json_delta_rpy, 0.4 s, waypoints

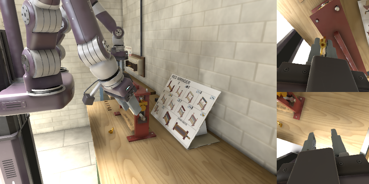R 333 -391 277, 49 26 -84, 45 -89 -1, 40. L 414 119 298, 0 -1 -100, 75 -66 0, 17. Base. Camera 184 -898 499, 31 90 -30, 95 -32 -1

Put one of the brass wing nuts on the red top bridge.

{"right": {"position": {"x": 0.7, "y": 0.0, "z": 0.1}, "rotation": {"roll": 0.0, "pitch": 0.1, "yaw": 0.0}}, "left": {"position": {"x": 56.6, "y": 35.5, "z": 0.0}, "rotation": {"roll": 0.5, "pitch": -0.2, "yaw": -2.0}, "grip": 0.08}, "base": {"forward": 0.1, "left": -0.1, "turn_left": 0.0}}
